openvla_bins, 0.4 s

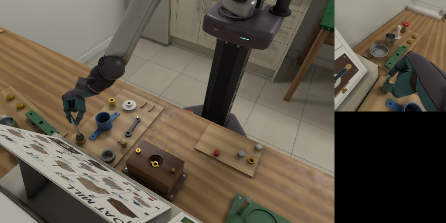R -313 29 773, -19 91 37, -93 -29 23, 1, tips 15 34 124, 16 55 126, 6 44 67, -10 40 60, -21 39 54. Base. Camera 730, 3 -67 -74

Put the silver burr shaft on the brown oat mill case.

172 124 97 128 128 128 0 128 128 128 128 128 128 128 128 126 128 129 127 128 128 127 128 128 128
